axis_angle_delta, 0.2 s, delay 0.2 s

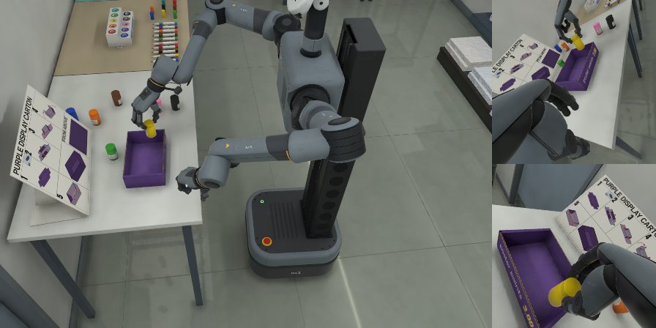R 611 -10 942, 1 -1 -100, 84 54 0, 28, tips 16 24 123, 25 68 125, 6 68 125, -13 42 57. L 437 323 951, 2 -1 -100, -73 69 -2, 52, tips 16 -12 124, 27 -81 125, 6 -81 124, -13 -40 66. Base. Camera 353 1104 1989, -6 -65 -76, -100 7 2

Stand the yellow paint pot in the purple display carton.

right position: -0.2 0.1 -0.7; rotation: 0.63 0.78 -0.05 0.1; gripper: 1.3; thumb: 0.2 1.7 -0.4; index: -0.1 -0.9 -0.2; middle: 0.0 -0.9 -0.3; ring: 0.0 0.0 0.0
left position: 0.0 0.0 0.0; gripper: 5.2; thumb: 0.0 0.0 0.0; index: 0.0 0.0 0.0; ring: 0.0 0.0 -0.1
base: 0.0 0.0 0.0
